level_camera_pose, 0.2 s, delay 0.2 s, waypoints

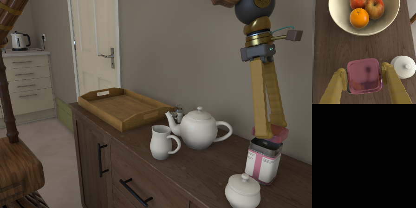R 315 244 552, 20 95 -22, -73 0 -69, 80. Camera 416, 1 32 95, 100 -2 0
R579561388520595478427500431080

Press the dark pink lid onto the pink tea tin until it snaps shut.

R579564393531592477427508432065
